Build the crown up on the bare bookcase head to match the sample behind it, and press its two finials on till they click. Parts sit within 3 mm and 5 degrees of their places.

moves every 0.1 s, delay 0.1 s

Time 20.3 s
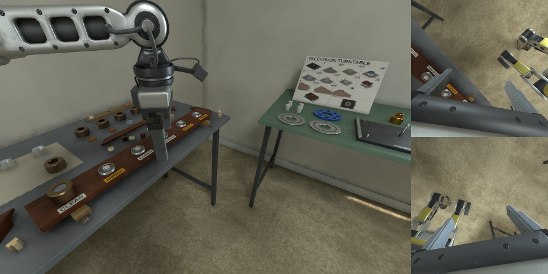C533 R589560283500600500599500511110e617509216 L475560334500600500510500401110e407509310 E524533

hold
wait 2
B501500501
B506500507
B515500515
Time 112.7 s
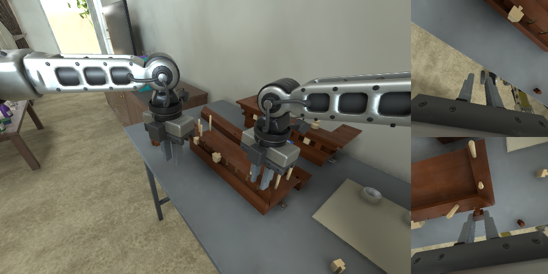C533 R529588328500600500559500419019e576516276 L477578338500600500583500444024e408521316 E524533

R499502500
hold
R500500500
hold
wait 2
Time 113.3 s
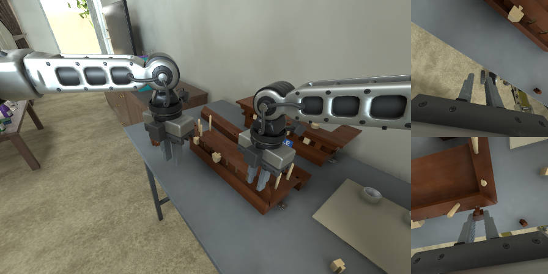C533 R529588328500600500559500419019e576516276 L477578338500600500583500444024e408521316 E524533

R500501500
R501503500
R501504500
R500504500
R500505500
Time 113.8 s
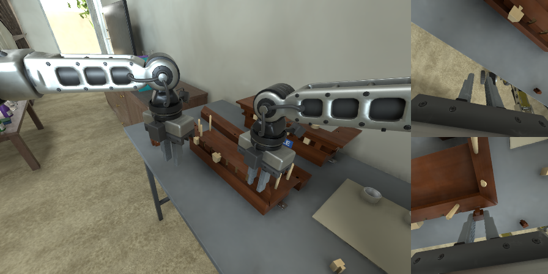C533 R529590328500600500559500419019e576517276 L477578338500600500583500444024e408521316 E524533

R500506500
R500505500
R500505500
R500505500
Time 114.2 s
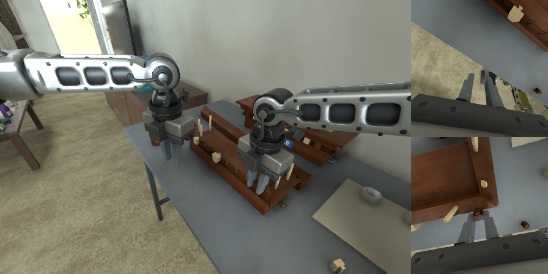C533 R529592328500600500559500419019e576518277 L477578338500600500583500444024e408521316 E524533

R500505500
R500505500
R500505500
R500505500
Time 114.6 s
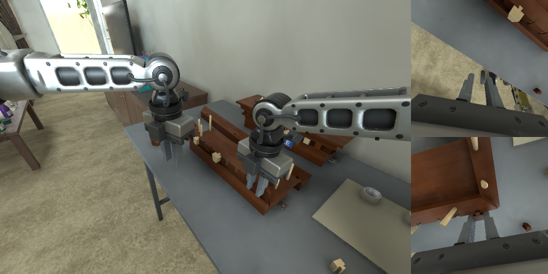C533 R529594328500600500559500419019e576519277 L477578338500600500583500444024e408521316 E524533

R500505500
R500504500
hold
hold
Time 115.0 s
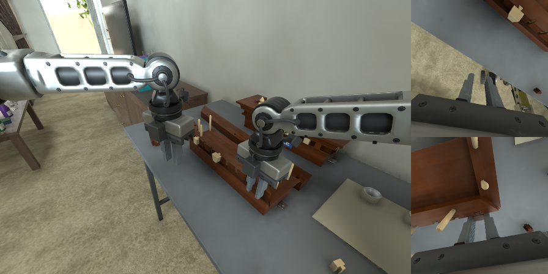C533 R529596328500600500559500419019e576520277 L477578338500600500583500444024e408521316 E524533

E494508
E476527
E457547
E451553
E464539
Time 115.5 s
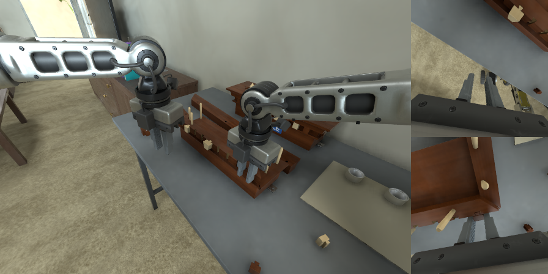C540 R518593332500600500568500427019e570518286 L465575336500600500589500454024e399519306 E517540

hold
hold
hold
hold
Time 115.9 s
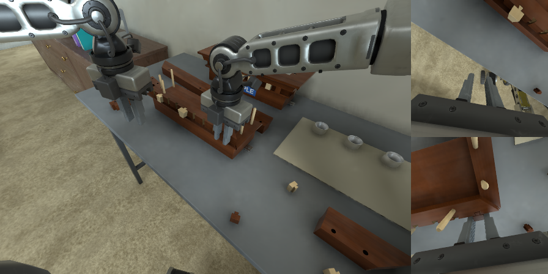C546 R508591334500600500575500433019e565516294 L455574333500600500593500463024e393517297 E512546

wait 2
R500500500500500500510
R500500500500500500505
hold
R500500500
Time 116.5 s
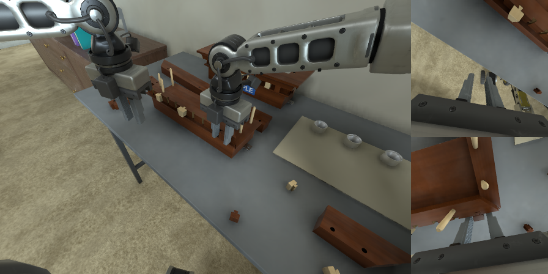C546 R508591334500600500575500433024e565516294 L455574333500600500593500463024e392517297 E512546

hold
R500496500
R500491500
R500484500 L504502497
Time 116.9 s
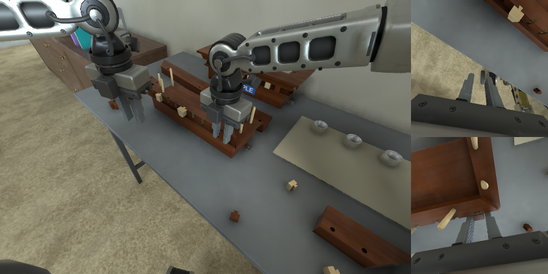C546 R508589334500600500575500433024e565515293 L455574333500600500593500463024e392517297 E512546

R502479500500498500500 L510504493500500500511
R508477499500494500500 L518507487
R516478497500490500500 L526510482e513494510
R526483494500483500500 L533513477
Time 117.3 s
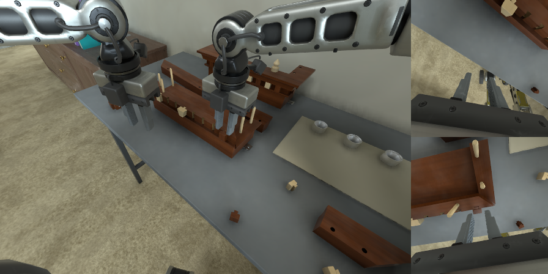C546 R512580333500600500580500440024e569510291 L462577327500600500593500463035e396515300 E512546

R534489492500477500500 L537515474
R541493491500473500500 L539517473
R544495491500470500500e537498483 L539516472500500499500
R545496491499469500500 L539516472
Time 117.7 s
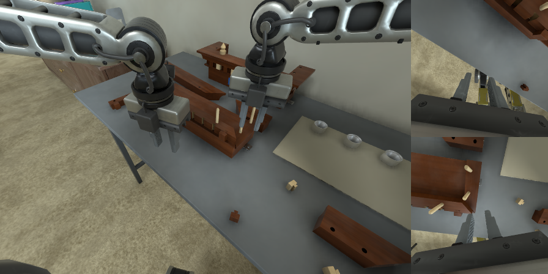C546 R529576329500600501597500476024e585509285 L479584316499600500593501463035e409514309 E512546

R545496491499469500500 L539516472
R545497491500470500500 L539516473e545499516
R544497490500470500500 L539516473
R540496491500473499500 L538516473
